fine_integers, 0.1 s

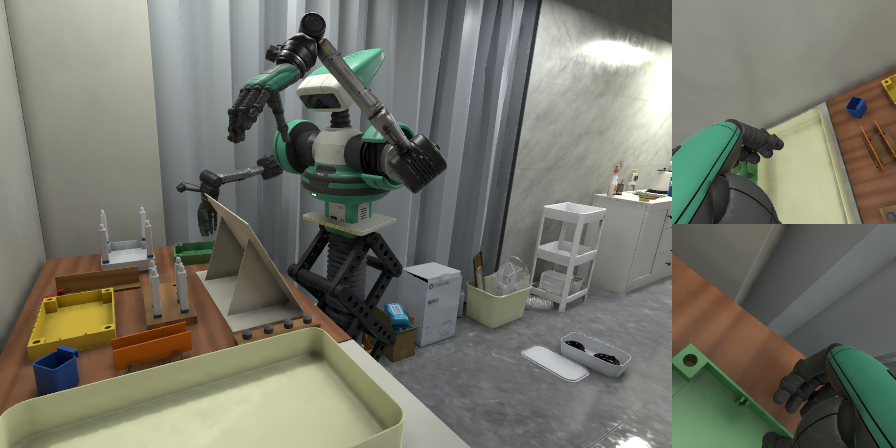R 284 -459 73, 7 23 -97, -24 -94 -24, 26, tips 15 26 124, 21 67 125, 4 67 126, -12 68 121, -27 70 109. L 499 239 462, 1 0 -100, -100 0 -1, 96, tips 15 12 123, 21 -106 124, 4 -106 125, -13 -107 122, -28 -104 102. Base. Camera 910 845 479, -70 -67 -25, -70 71 4
28391,-45890,7313,-28819,3621,-579,2591,1458,2635,12395,2076,6740,12536,399,6712,12579,-1246,6787,12134,-2728,6992,10897,49901,23941,46181,-22199,22197,-107,9600,1509,1202,12308,2107,-10567,12423,400,-10621,12530,-1251,-10690,12154,-2811,-10439,10221,0,0,0

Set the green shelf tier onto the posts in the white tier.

27581,-46144,6960,-28686,4319,-618,2625,1467,2601,12402,2073,6759,12540,401,6656,12505,-1249,6809,12138,-2721,6978,10896,49970,23948,46136,-22199,22193,-98,9600,1509,1202,12308,2107,-10567,12423,400,-10621,12530,-1251,-10690,12154,-2811,-10439,10221,1,-9,-4
